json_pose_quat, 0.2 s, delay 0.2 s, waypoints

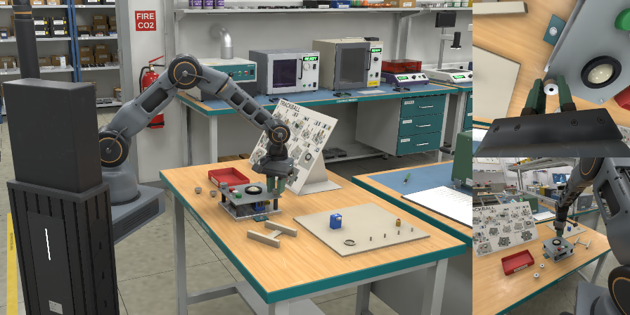R 328 -430 87, 0 0 -100, 8 100 0, 23. Base. Camera -1088 -962 666, 86 41 -30, 43 -90 0
{"arm": {"position": [0.328, -0.430, 0.087], "rotation": [0.001, 0.039, 0.999, 0.001], "gripper": 0.023}, "base": [0.000, 0.000, 0.000]}

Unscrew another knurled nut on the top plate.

{"arm": {"position": [0.329, -0.431, 0.086], "rotation": [0.003, -0.104, 0.995, -0.003], "gripper": 0.032}, "base": [0.000, 0.000, 0.001]}
